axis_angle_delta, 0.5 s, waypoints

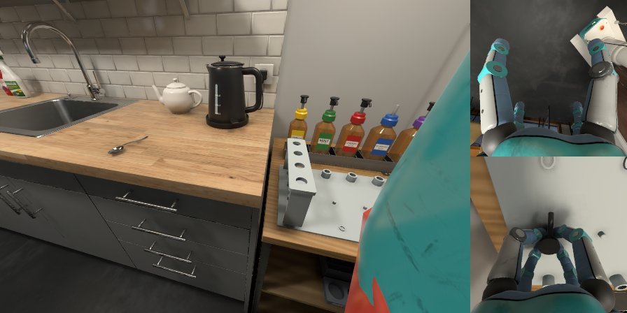R -66 -664 26, 1 0 -100, 96 -27 1, 16, tips 0 -14 122, 14 0 123, 0 16 123, -15 0 123. L 507 315 291, 0 0 -100, 0 -100 0, 126, tips 0 73 123, 73 0 123, 0 -73 123, -73 0 123. Base. Head -47 33. Camera 136 -65 415, 57 -61 -54, -73 -68 0

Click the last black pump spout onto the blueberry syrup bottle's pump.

right position: 3.5 -3.5 8.0; gripper: 0.2; thumb: 0.0 1.1 -0.6; index: -1.8 0.0 -1.1; middle: 0.0 -1.9 -1.0; ring: 2.0 0.0 -1.1
left position: 0.0 0.0 0.0
base: 0.0 0.0 0.0
